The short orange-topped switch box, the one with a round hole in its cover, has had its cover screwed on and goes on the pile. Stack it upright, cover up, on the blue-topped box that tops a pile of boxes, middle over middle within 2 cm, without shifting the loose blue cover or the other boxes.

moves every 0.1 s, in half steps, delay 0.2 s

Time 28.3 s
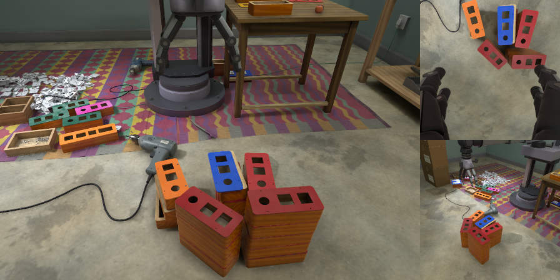C536 R496547380500600500599500512126t518426647i518574647m482574647r482426647e493485405

hold
R496500504496498498500t500506500i500494500m500494500r500506500
R489500513490498497500t500512500i500489500m500489500r500511500
R479498528483496496500t500511500i500489500m500489500r500511500
R472496539477494494500t500502501i500495501m500495501r500505501
R464492552471490495500t500511502i500481503m500481503r500519503
R455488563467488496500t500499499i500498499m500498499r500502499
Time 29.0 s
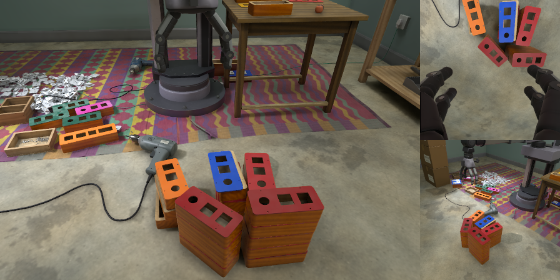C536 R493547384503599489599499515109t518437647i518562647m482562647r482438647e488485416

R446486574471486495500t500499498i500502498m500502498r500498498
R441490581481486496500t500501499i500497499m500497499r500503499
R440494579490486499500t500501500i500504499m500504499r500496499
R445498570496486500500
R458500555498488500500
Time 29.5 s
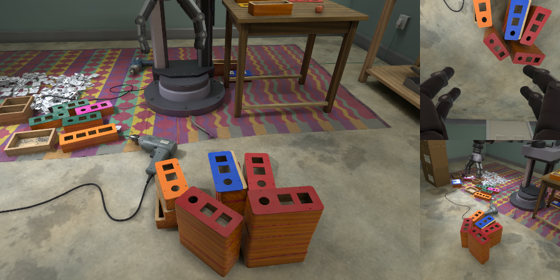C536 R479544403509595470596500527098t518441647i518555647m482555647r482445647e473485447

R470500540500492500500
R481500524
hold
hold
hold
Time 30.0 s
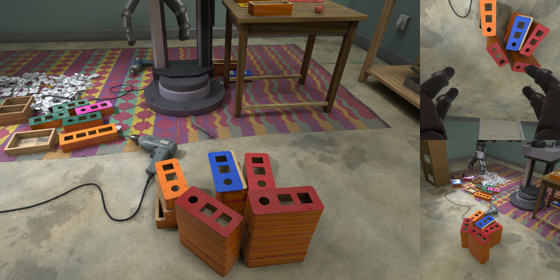C536 R472544413511595469594500533104t518440647i518560647m482560647r482440647e466485456

hold
R500502500
R500506500
R500514500e500514500
R500522500e500522500
R500528500e500528500
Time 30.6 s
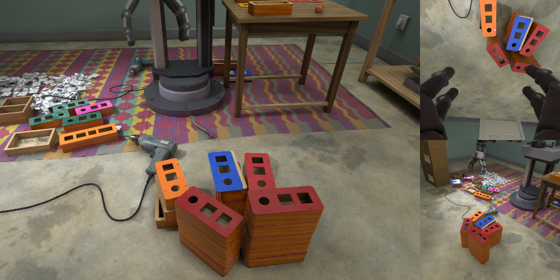C536 R472544412511595470594500533104t518440647i518560647m482560647r482440647e466487456

R500534500e500534500
R500540500e500540500
R500546500e500544498
R500552500e502546496
R500558500e501546494
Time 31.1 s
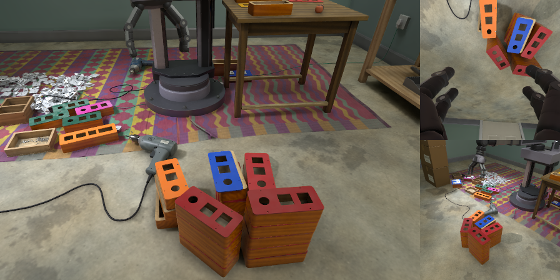C536 R472553412511595470594500533104t518440647i518560647m482560647r482440647e466496456

R500560500e501546494
R500558500e502546496
R500558500e502544498
R500556500e500546500
R500556500e500546500
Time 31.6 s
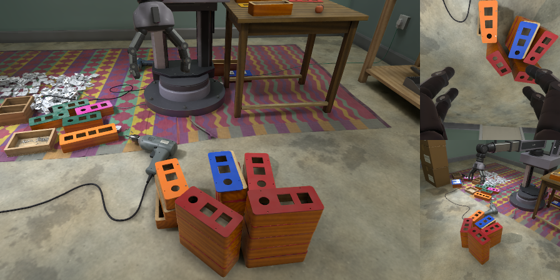C536 R472566412510595471594500533104t518440647i518560647m482560647r482440647e466509455

R500558500e500546500
R500558500e500546498
R500558500e500546500
R500558500e500544500
R500560500e500546500
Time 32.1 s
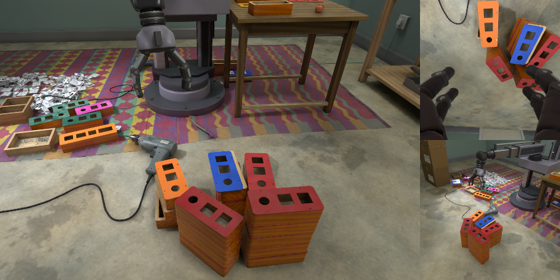C536 R472578412510595471594500533104t518440647i518560647m482560647r482440647e466521455

R500556500e500546500
R500556500e500546502
R500558500e500546500
R500558500e500546498
R500556500e500546500
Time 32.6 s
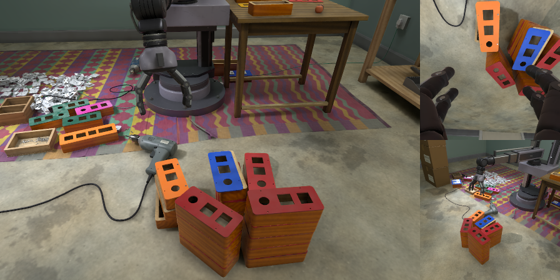C536 R472591412510595471594500533104t518440647i518560647m482560647r482440647e466534455

R500556500e500546500
R500558500e500546500
R500556500e500546500
R500556500e500546500
R500556500e500546500
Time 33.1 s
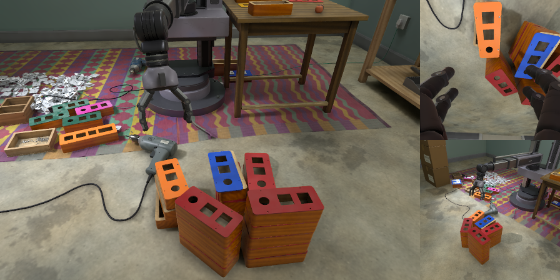C536 R472603412510595471594500533104t518440647i518560647m482560647r482440647e466546455

R500558500e500546498
R500556500e500546500
R500558500e500546500
R500556500e500546500
R500556500e500546500
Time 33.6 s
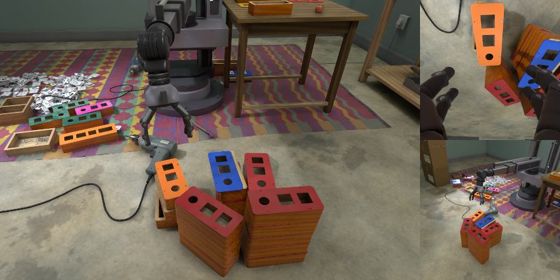C536 R472616412510595471594500533104t518440647i518560647m482560647r482440647e466559455

R500556500e500546500
R500556500e500546500
R500556500e500546500
R500558500e500546500
R500556500e500546500
